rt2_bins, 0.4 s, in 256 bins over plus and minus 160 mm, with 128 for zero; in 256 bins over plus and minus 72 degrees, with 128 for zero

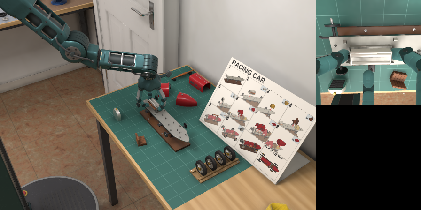R 532 -137 89, -2 -2 -100, -43 -90 2, 51, tips 0 -43 152, 41 24 152, -10 6 144. Base. Camera 65 -1184 997, 34 71 -62, 90 -44 -2

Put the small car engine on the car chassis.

0 128 128 128 128 128 128 159 128 105 134 158 141 138 126 129 128 128 128 128
